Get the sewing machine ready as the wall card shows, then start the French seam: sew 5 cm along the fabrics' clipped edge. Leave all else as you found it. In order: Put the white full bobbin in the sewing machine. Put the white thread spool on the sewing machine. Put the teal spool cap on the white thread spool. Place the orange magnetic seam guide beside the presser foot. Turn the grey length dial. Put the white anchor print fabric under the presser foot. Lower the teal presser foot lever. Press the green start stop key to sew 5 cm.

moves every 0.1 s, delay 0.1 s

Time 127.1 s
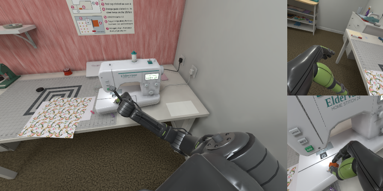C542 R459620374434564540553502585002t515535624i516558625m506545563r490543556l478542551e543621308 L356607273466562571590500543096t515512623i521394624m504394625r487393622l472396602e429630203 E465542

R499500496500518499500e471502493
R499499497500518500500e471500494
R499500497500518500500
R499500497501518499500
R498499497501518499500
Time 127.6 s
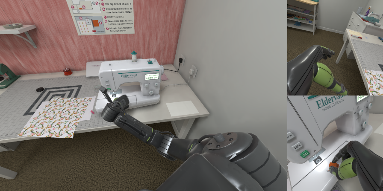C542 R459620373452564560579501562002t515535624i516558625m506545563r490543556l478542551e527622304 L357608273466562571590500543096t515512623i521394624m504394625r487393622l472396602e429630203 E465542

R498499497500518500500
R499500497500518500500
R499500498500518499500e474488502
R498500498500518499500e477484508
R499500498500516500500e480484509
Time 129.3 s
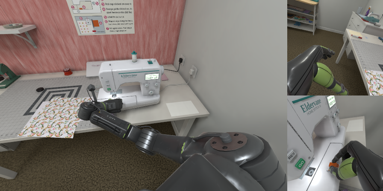C542 R459621372489564576599499515002t515535624i516558625m506545563r490543556l478542551e505612305 L357608273466562571590500543096t515512623i521394624m504394625r487393622l472396602e429630203 E465542

hold
R501499505500501500500
R499499511499502501500e496491510
R497499519498503501500e494482518
R496499526497504501500e491475522
R496499526497504501500e490474520
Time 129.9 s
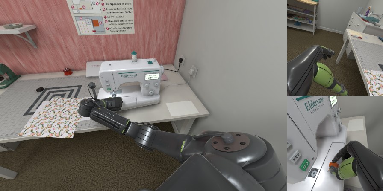C542 R458621377491565575599500512002t515535624i516558625m506545563r490543556l478542551e503608309 L357608273466562571590500543096t515512623i521394624m504394625r487393622l472396602e429630203 E465542

R497500522497503501500e490477515
R499500516498502501500e493483510
R500501510t504518494e497490506
R500502506
R500501503
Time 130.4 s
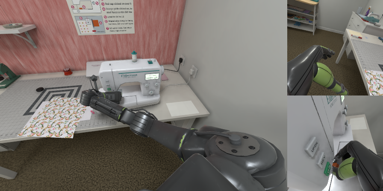C542 R456622388494568573600501506002t515535624i516558625m506545563r490543556l478542551e499597317 L357607273466562571590500543096t515512623i521394624m504394625r487393622l472396602e429630203 E465542

hold
R501499500
hold
hold
Rt500509497i501491497
Rt499500500i500499500
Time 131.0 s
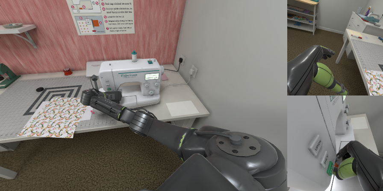C542 R456623389494568573600501507002t517535624i516558625m506545563r490543556l478542551e499596317 L357607273466562571590500543096t515512623i521394624m504394625r487393622l472396602e429630203 E465542

Rt500498500i500502500
Rt500496500i499504500
Rt500490500i499511500m500500502r500499502l500499501
Rt499483500i499518500m500498506r500498504l501498505
Rt499487500i500514500m500499504r500499503l500499503
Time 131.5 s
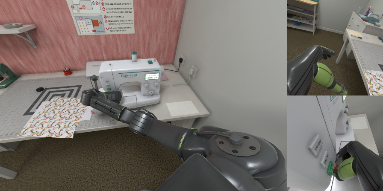C542 R456623389494568573600501507009t516530624i515563625m506545563r490543556l478542551e499596317 L357607273466562571590500543096t515512623i521394624m504394625r487393622l472396602e429630203 E465542

Rt499493500i500507500m500499507r500499506l501498505
Rm500500506l500500503
Rr500499505
Rm500500503r500500502l500500502
Rr500500502
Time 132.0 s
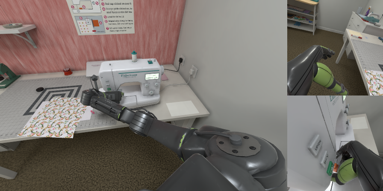C542 R456623389494568573600501507028t515517624i515576626m506544573r490540564l478540557e499596317 L357607273466562571590500543096t515512623i521394624m504394625r487393622l472396602e429630203 E465542

R502498497501499500500
R502496492504497500500
R504495489505493500500l501500501
R507493487506489500500
R508494488505485500500l501499501
